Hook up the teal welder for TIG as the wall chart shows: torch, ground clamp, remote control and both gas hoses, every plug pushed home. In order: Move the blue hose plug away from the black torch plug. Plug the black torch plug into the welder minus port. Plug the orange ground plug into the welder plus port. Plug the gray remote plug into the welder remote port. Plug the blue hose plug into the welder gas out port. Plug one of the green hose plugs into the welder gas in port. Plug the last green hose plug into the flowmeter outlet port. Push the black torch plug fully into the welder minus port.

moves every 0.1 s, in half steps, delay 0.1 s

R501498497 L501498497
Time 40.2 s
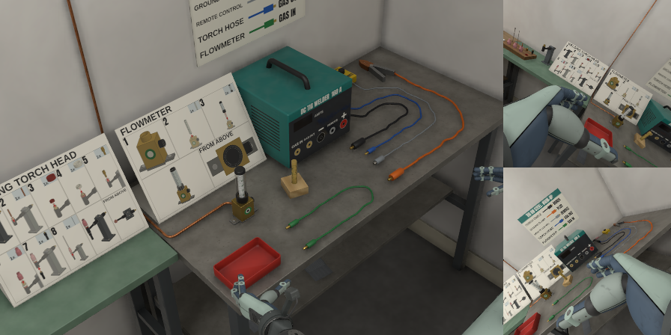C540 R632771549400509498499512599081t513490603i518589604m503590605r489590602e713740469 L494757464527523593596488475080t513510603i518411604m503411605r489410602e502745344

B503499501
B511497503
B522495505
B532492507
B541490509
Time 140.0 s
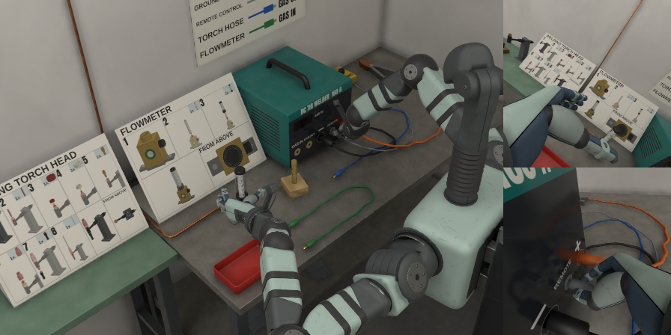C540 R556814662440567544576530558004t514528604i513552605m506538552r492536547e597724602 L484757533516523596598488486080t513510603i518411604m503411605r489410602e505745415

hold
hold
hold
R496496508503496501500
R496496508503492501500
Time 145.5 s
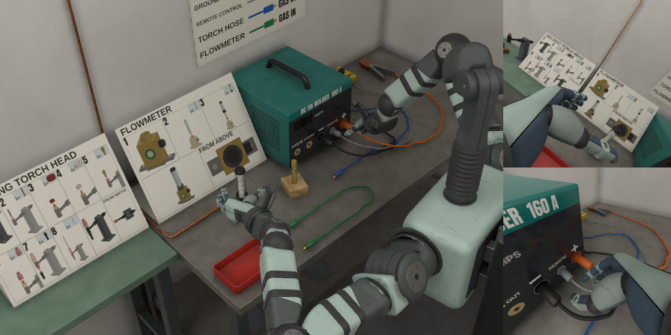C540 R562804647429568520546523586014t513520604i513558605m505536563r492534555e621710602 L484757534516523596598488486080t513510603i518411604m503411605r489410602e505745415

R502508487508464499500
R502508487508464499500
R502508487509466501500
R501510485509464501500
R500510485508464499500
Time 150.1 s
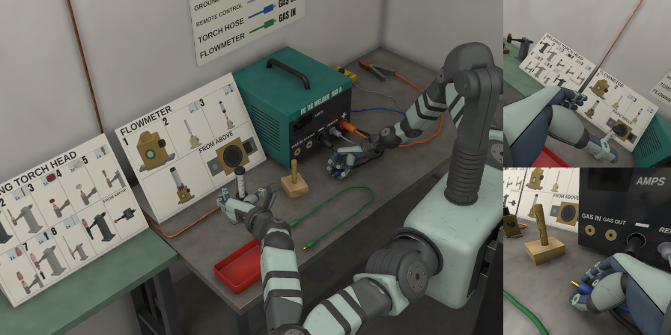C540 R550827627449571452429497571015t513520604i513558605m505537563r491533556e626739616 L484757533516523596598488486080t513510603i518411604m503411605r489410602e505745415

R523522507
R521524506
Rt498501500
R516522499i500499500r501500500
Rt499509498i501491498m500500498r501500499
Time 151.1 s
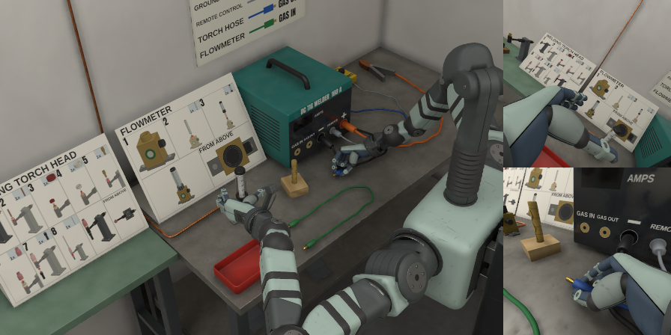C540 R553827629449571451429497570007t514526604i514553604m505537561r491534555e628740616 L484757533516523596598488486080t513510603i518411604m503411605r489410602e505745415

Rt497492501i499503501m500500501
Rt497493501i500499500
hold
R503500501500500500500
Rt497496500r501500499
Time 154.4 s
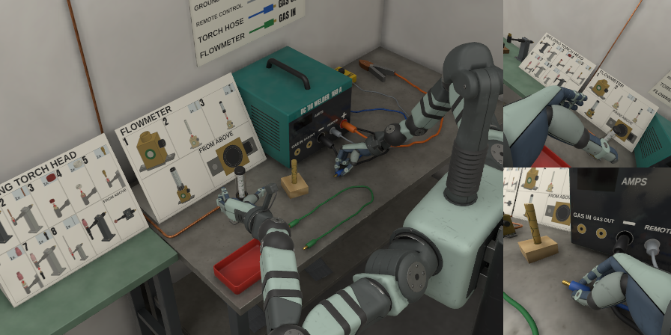C540 R553825629448571452431498572004t512526605i513548606m505537557r492534552e629736615 L484757534516523596598488486080t513510603i518411604m503411605r489410602e505745415

R477450448496516499500m500500498r500500498
R469452430494522500500m500500498r500500498
R464458421494528500500
R460470433494532500500t501514496i502486495m500500498r500501498
R454484447492534501500t501510498i502490497
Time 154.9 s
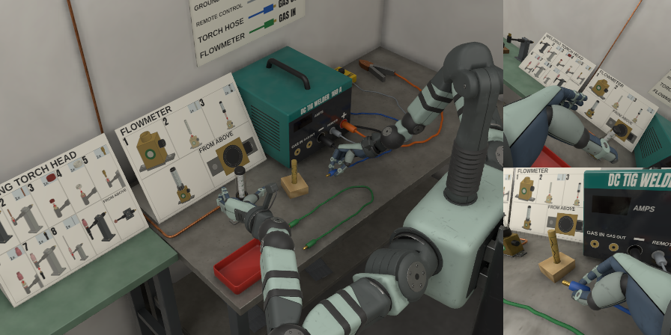C540 R545813612439569460446502584004t512526605i513548606m505537554r492534549e625724611 L484756534516523596598488486080t513510603i518411604m503411605r489410602e505745415

R453494456490534501500
R455498464492534501500r500501499
R469500481492534501500t502511497
R486500496492534501500t502512497i501489496
R502500512492534501500t502511497i501490496
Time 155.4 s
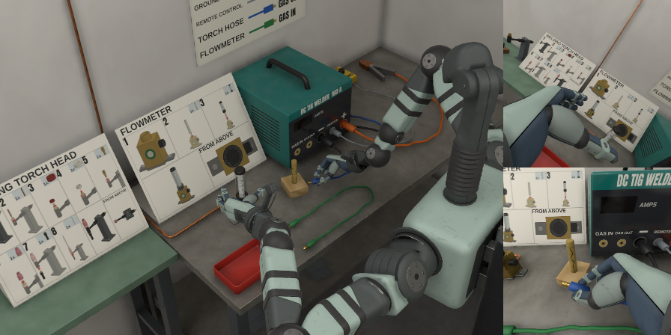C540 R533812605429566476476509597004t512526605i514548606m505537553r492536547e606719604 L484757534516523596598487486080t513510603i518411604m503411605r489410602e505745415

R510500524492536501500t503512496i502488495
R513500529492536501500t503514495i503487495
R513502529492536501500t503516495i503485495
R513502529492536501500t503517494i502483493
R513500529494536500500t503515495i501485494
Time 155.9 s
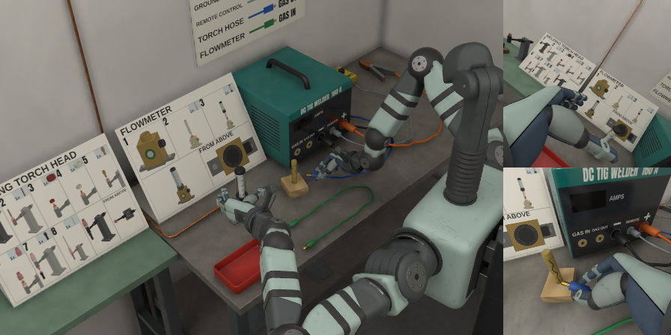C540 R535812612424564495508517598004t512527605i515548606m505537553r492536547e599719600 L484757534516523596598488486080t513510603i518411604m503411605r489410602e505745415

R513500529494536500500t502510497i500490496
R513500527492536501500
R513502529492536501500
R514502531492534501500t503510497
R515504533492534501500
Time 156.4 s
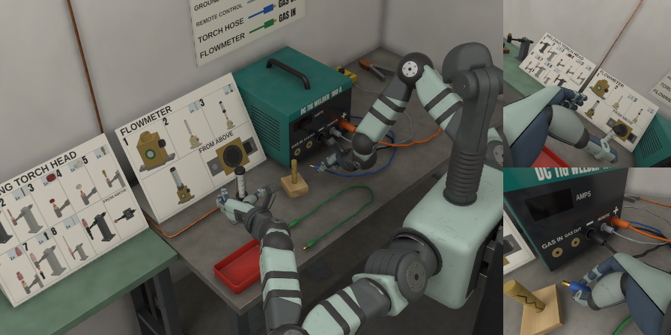C540 R539812621426565517540524588004t512526605i513548606m505537553r492536547e593720597 L484757534516523596598488486080t513510603i518411604m503411605r489410602e505745415

R515506535491534499500
R513506536491534499500
R513506536494534500500
R515504533494532500500
R511504528494528500500
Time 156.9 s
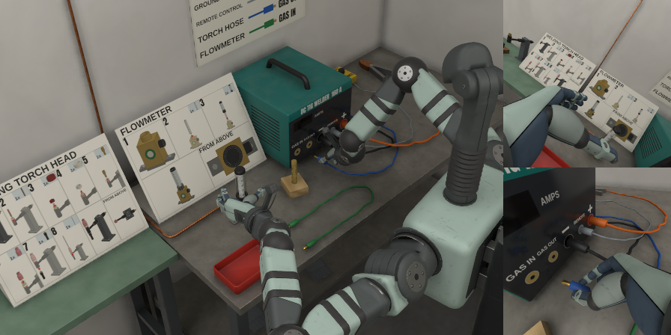C540 R542814632434567535566530569005t513526605i513548606m505537553r492536547e590723598 L484757534516523596598488486080t513510603i518411604m503411605r489410602e505745415

R498502528496516501500
R489500526500508500500
R495500516
R499500504500500500500
hold
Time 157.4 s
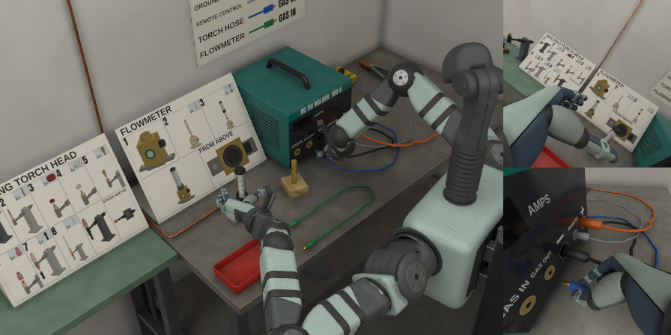C540 R541815638439568540574531560005t513526605i513548606m505537553r492536547e589725598 L484757534516523596598488486080t513510603i518411604m503411605r489410602e505745415

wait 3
R503498501
hold
R504498501
Rt501511497i502490497m500500501
hold
hold
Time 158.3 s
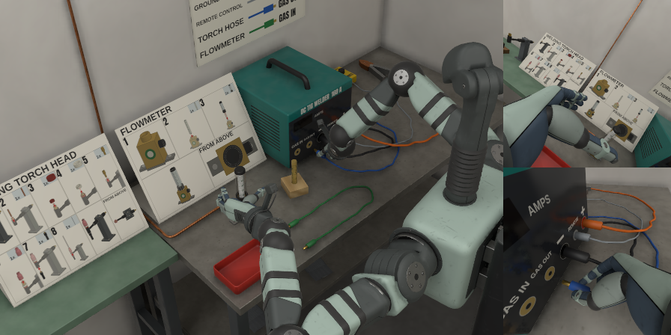C540 R541815638438568540574531560005t513526605i514549606m505537553r492536547e589725598 L484757534516523596598488486080t513510603i518411604m503411605r489410602e505745415

hold
hold
R495496512495502497500
R488492523492502494500
R487490525492502494500
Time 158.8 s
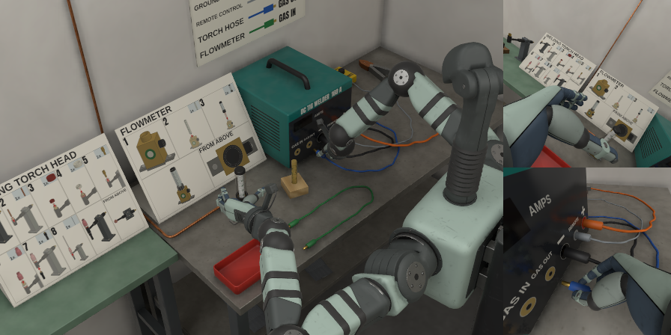C540 R540814640440570539575532559004t512526605i514549606m505537554r492536547e589725598 L484757534516523596598488486080t513510603i518411604m503411605r489410602e505745415

R488492523494504494500
R494496514
R498502507
R501504504
R501502504
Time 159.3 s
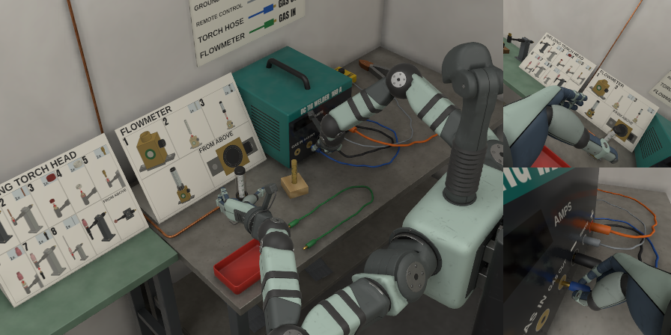C540 R538814644443573538577531556004t512526605i514549606m505537554r492536547e587727597 L484757534516523596598488486080t513510603i518411604m503411605r489410602e505745415

R499498503
R497496503500502500500t504510498
Rt505512497i501488496
Rt505513497i501486495m500500499
R499498503501500502500t505515496i502484494
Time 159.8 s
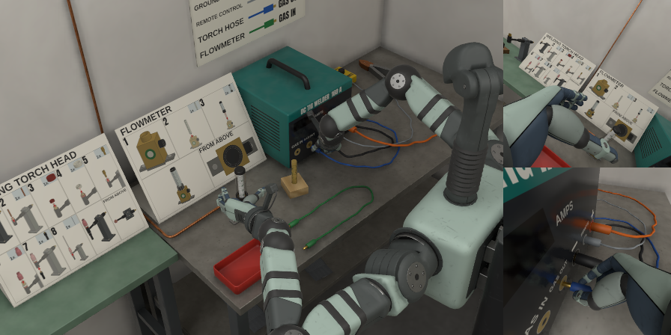C540 R538814645444574538578531555004t511527605i513549606m505537554r492536547e587727597 L484757533516523596598488486080t513510603i518411604m503411605r489410602e505745415

Rt506516495i503482493
Rt506518494i504481492
R501498502i504480491
R503498497i504480492
R508498493t506519493
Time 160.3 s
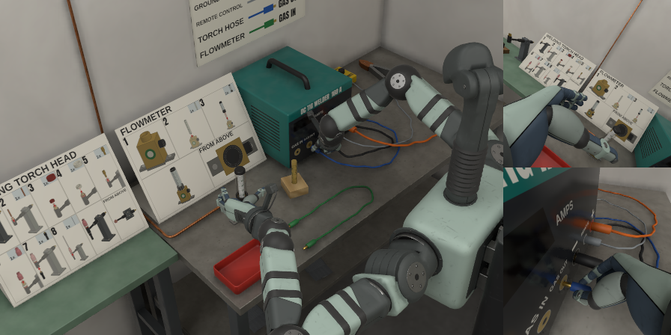C540 R538814645444573538577531555003t511527605i513548606m505537553r492536547e587727597 L484757534516523596598488486080t513510603i518411604m503411605r489410602e505745415

R512498490t505517495i503484494
R512498490t503511497i502489496
R508498493t502510497i501490496
R505498496
Rt502510497i502490497
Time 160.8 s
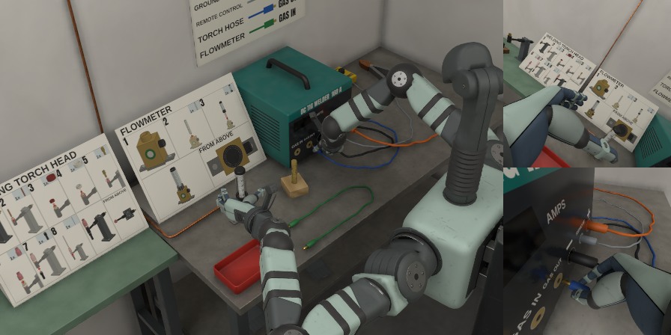C540 R539814643443573538577531555004t514526605i513549606m505537553r492536547e588726597 L484757534516523596598488486080t513510603i518411604m503411605r489410602e505745415

hold
hold
hold
R501498504497496499500
R500496506494492495500
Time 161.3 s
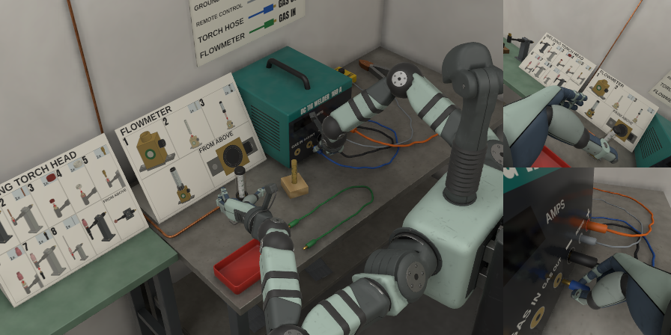C540 R539814642443573538577531556004t514527605i514549606m505537553r492536547e588726598 L484757534516523596598488486080t513510603i518411604m503411605r489410602e505745415

R498496507494492495500
R498496507495492497500
R499498504
R501500504
R501502504499500498500
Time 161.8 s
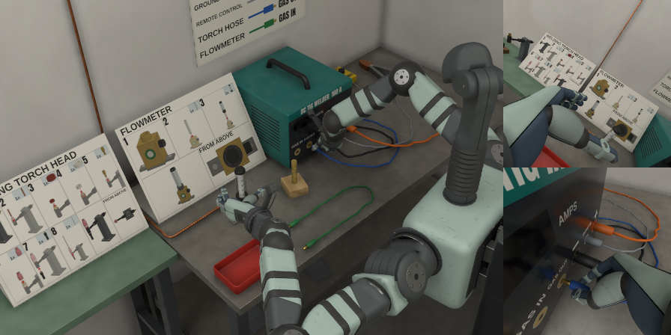C540 R538813644443576531574531559004t514527605i514549606m505537553r492536547e589726598 L484757534516523596598488486080t513510603i518411604m503411605r489410602e505745415

R499502503
R499500503500502500500
R499498503t500510497i501489496m500500501
R501498502501502502500
hold
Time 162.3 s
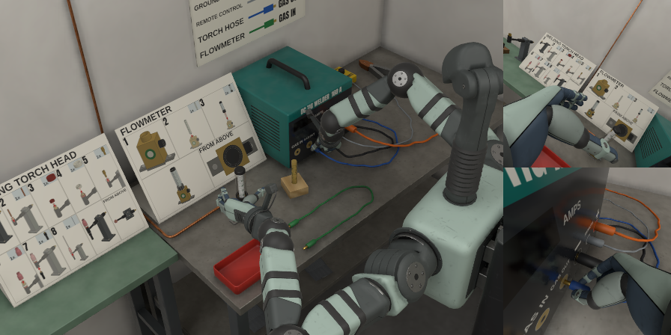C540 R537814645444577532575531558004t513527605i513549606m505537553r492536547e588726598 L484757534516523596598488486080t513510603i518411604m503411605r489410602e505745415

hold
R498498501500502500500t502511497i502488496
R496496501t503513496i503486495m500500499
R495498504500502500500t503514496i502485495
R495500504500504500500t503516495i503482493
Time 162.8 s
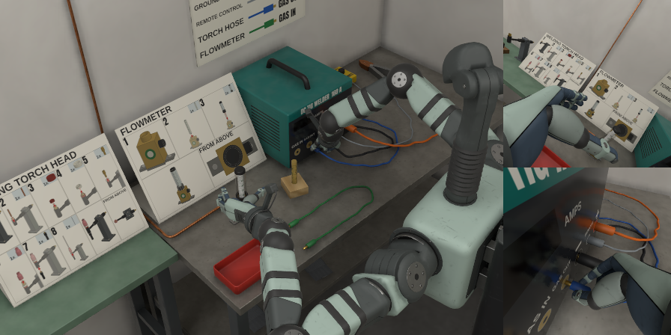C540 R537813645445577532576531557004t512527605i514549606m505537553r492536547e587727597 L484757534516523596598488486080t513510603i518411604m503411605r489410602e505745415

R495500504t504518494i504480492
R494498506501502502500t505520493i504477490
Rt505522491i504475488
Rt506524490i505473487
hold
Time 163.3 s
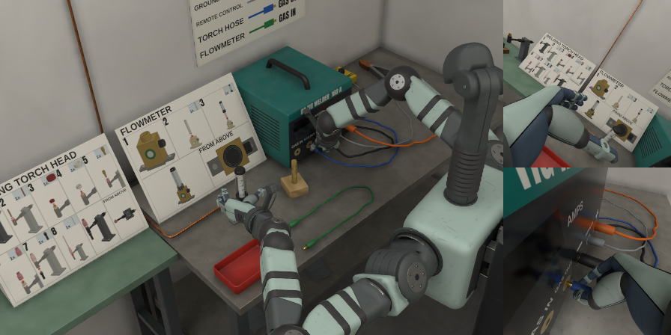C540 R537814646446577534578531555003t511528604i513549606m505537553r492536547e586728597 L484757533516523596598488486080t513510603i518411604m503411605r489410602e505745415

Ri505474487
hold
hold
R497496503
R495496504501502502500
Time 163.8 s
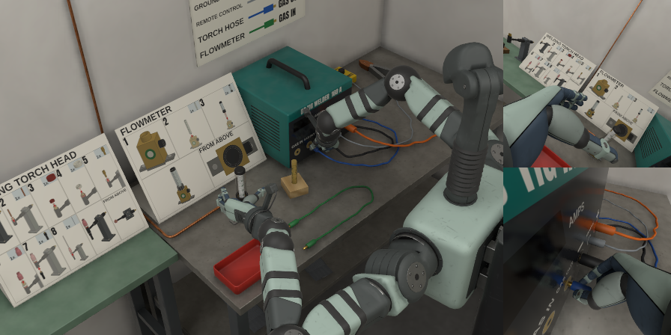C540 R536814646446577534577531555003t511528604i513549606m505537553r492536547e586728597 L484757534516523596598488486080t513510603i518411604m503411605r489410602e505745415

R493498504
R491500505
R492500507503502501500
R493500511
R493498511
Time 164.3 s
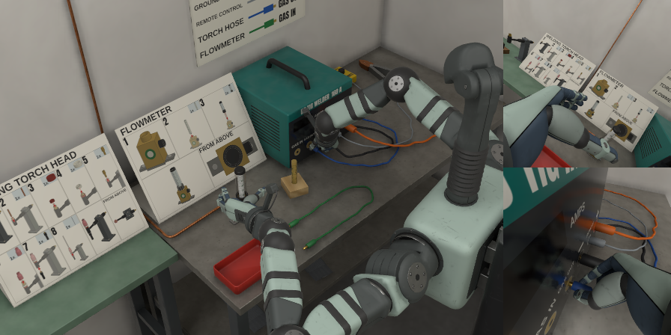C540 R536814646446577535579530554002t510528604i513549606m505537553r492536547e585729596 L484756533516523596598488486080t513510603i518411604m503411605r489410602e505745415

R492496513501500504500
R489498512503502503500t509523490
R488498510
hold
hold
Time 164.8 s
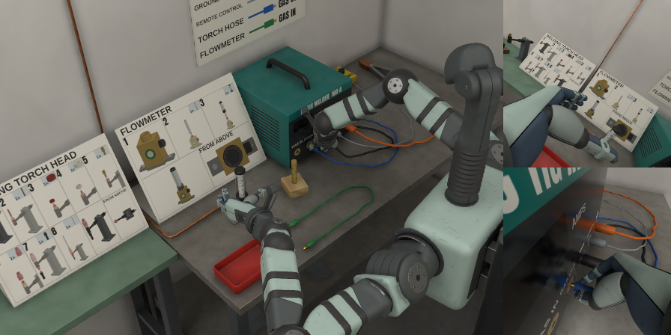C540 R535813647446576536579530553002t509529604i513550606m505537553r492536547e584729596 L484756533516523596598488486080t513510603i518411604m503411605r489410602e505745415

R494498508506500506500t511528487i507467482
R495498506509500510500t512529486i508466480
R497498505510500512500
R497498503509500510500i508467481
R494496506
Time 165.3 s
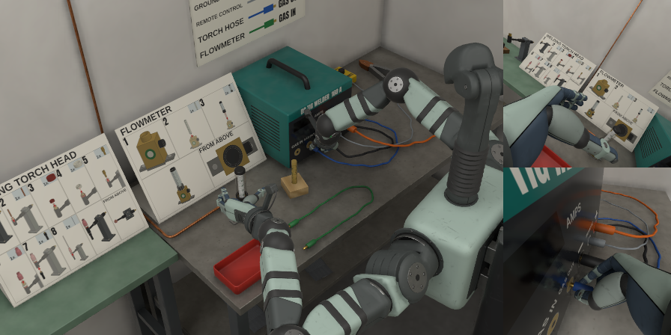C540 R536814647443571540578531555002t509529604i513549606m505537553r492536547e585729597 L484757533516523596598488486080t513510603i518411604m503411605r489410602e505745415

R490496509
R491496511
R489494512500498500500
R489494512498500501500t513530485
R489494512498500501500
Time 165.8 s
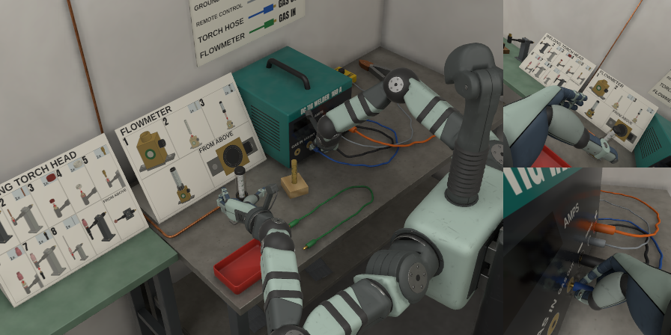C540 R536813647443572540578531555002t509529604i513550606m505537553r492536547e585729597 L484756533516523596598488486080t513510603i518411604m503411605r489410602e505745415

R488494514t507530485i507466481
hold
hold
hold
hold
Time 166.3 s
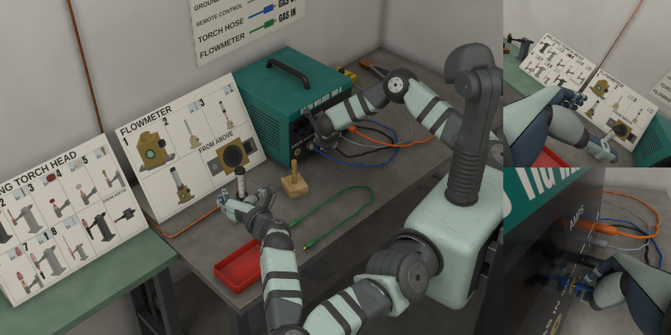C540 R535813647444573539578531554001t506530603i513550606m505537553r492536547e585729597 L484756533516523596598488486080t513510603i518411604m503411605r489410602e505745415

R495496506501500502500
R499498503500500500500
R500498500500498500500
R500498500500498500500
R500498500
R500498500t511530485
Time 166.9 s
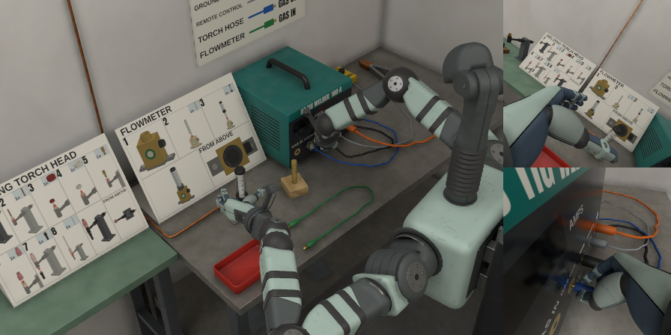C540 R535813647444573539578531554001t507530603i513550606m505537553r492536547e585729597 L484757534516523596598488486080t513510603i518411604m503411605r489410602e505745415

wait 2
Rt505516495i503481493
Rt499500500i499500500
Rt500499500i499500500
Ri499500500
Rt501499499i500500499
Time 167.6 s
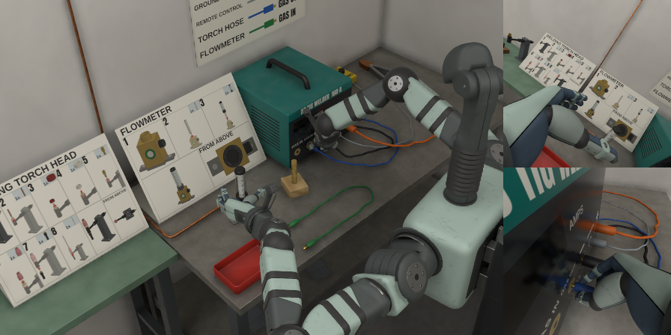C540 R535813647444573539578531554004t507528604i513552607m505537553r492536547e585728597 L484757534516523596598488486080t513510603i518411604m503411605r489410602e505745415

R502500499t501499500i500500499
Rt501495500i500504499
Rt503492501i499508499m500498503r500499504
Rt503493501i499507499m500499506r500498505
Rt503497500i499503499r500498506
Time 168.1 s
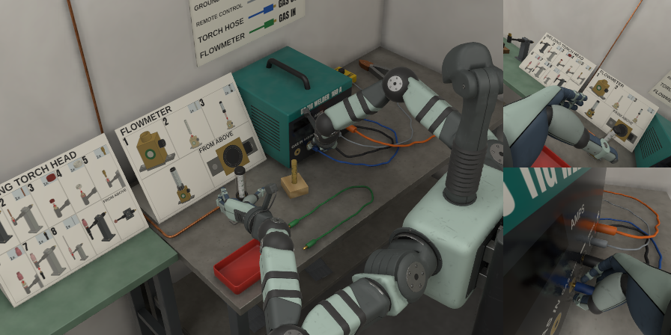C540 R535813647444573539578531555014t510521604i513559606m506536556r492535550e585729597 L484757534516523596598488486080t513510603i518411604m503411605r489410602e505745415

Rt503500500i500499500m500500505r500499505
Rm500501504
hold
Rm500500502
Rm500500501
hold
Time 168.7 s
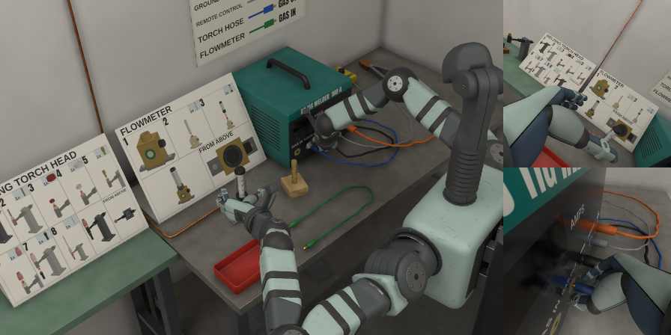C540 R535813647444573539578531555014t512521604i513558606m506536562r492534555e585729597 L484757534516523596598488486080t513510603i518411604m503411605r489410602e505745415

hold
R504500499503498501500
R505502496504496505500
R507504496504496505500
R507504496506496505500
R507502496506494505500
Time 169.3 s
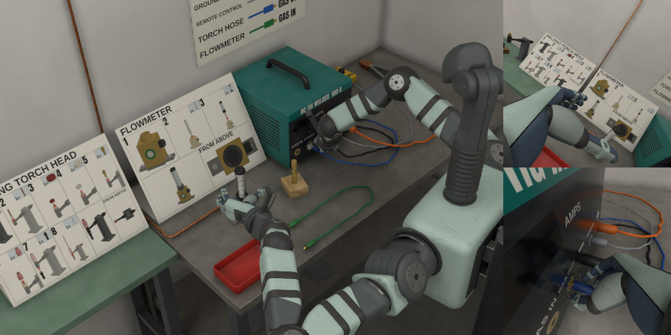C540 R536814646440570540575531558014t512521604i513558606m506536562r492534555e587728597 L484757534516523596598488486080t513510603i518411604m503411605r489410602e505745415

R507502496506494505500
R508502498506496505500
R508504498506496505500
R505504496506496505500
R505502496506496505500
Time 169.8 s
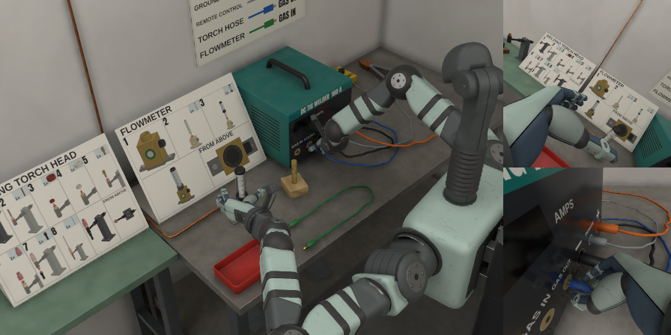C540 R536815645436565540571531563014t512521604i513558606m506536562r492534555e588728598 L484757534516523596598488486080t513510603i518411604m503411605r489410602e505745415

R506500498
R504500499
hold
hold
hold
Rr500501501
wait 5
Rr500499500
hold
Rt500502501i500496500
Rt500504501i500494500
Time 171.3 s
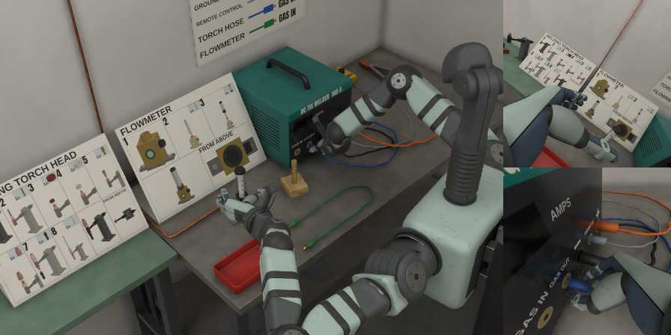C540 R537815645435564541570531564014t512521604i513558606m506536562r492534556e588728599 L484757534516523596598488486080t513510603i518411604m503411605r489410602e505745415

Rt500505500i500494500
Rt500506500i501494500
Rt500506500i501494500
Rt500505500i501494500
Rt501505498i501494498
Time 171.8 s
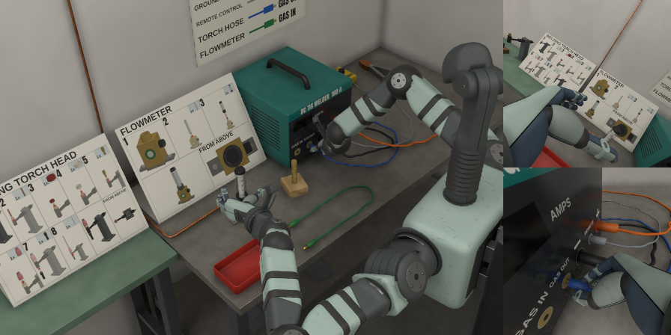C540 R537815645435564541570531564004t512527605i513550606m506536562r492533556e588728599 L484757534516523596598488486080t513510603i518411604m503411605r489410602e505745415

Rt501514496i502485495m500500498r500500498
Rt502522492i504478491m500500497
Rt503524490i505476489r500500497
Rt503524490m500500497
Rr500500498
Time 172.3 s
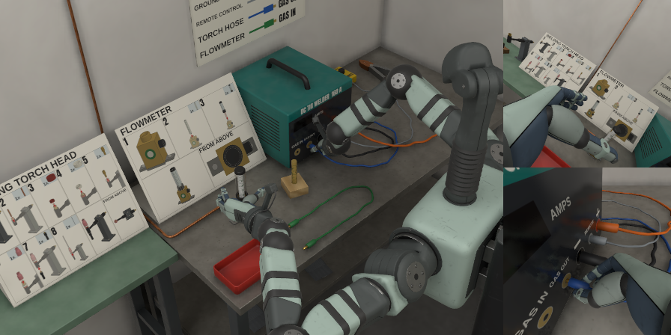C540 R537815645435564540570531564000t512530604i513547606m506537559r492533553e588728599 L484757534516523596598488486080t513510603i518411604m503411605r489410602e505745415

Rm500500497r500500498
Rr500500498
hold
Rm500500498r500500498
hold
hold
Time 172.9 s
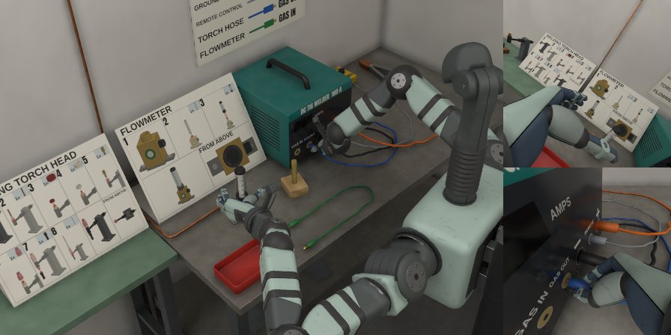C540 R537815645435564540570531564000t512530605i513547606m506537555r492534550e588728599 L484757534516523596598488486080t513510603i518411604m503411605r489410602e505745415

Rt503520492i504480491m500501498r500501498
Rt502511496i502489495
R504494501498502501500t502509497i502490496r500501498
R502492499494504495500r500501499
R498492501494510494500
